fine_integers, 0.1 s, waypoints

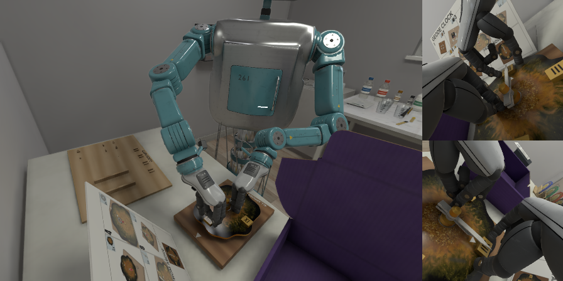R 615 -51 861, 4 0 -100, 51 86 2, 21, tips 15 20 125, 15 69 126, 6 44 74. L 563 11 854, 28 -11 -95, -91 27 -30, 0, tips 9 -49 121, 19 -44 123, 7 -44 68. Base. Camera 953 16 1288, -85 -18 -50, -24 97 5
61507,-5093,86084,8220,29887,165,2099,1548,2032,12461,1518,6866,12569,614,4395,7419,56302,1113,85414,-17582,23734,-3888,0,877,-4908,12062,1948,-4374,12319,659,-4364,6762,0,0,0

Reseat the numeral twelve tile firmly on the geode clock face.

61698,-5062,85556,8137,29916,171,1756,1548,2432,12461,1503,6900,12568,596,4401,7367,56196,1499,83809,-17672,23780,-3545,0,1376,-4804,12164,1936,-4140,12215,663,-4350,6700,4,44,10
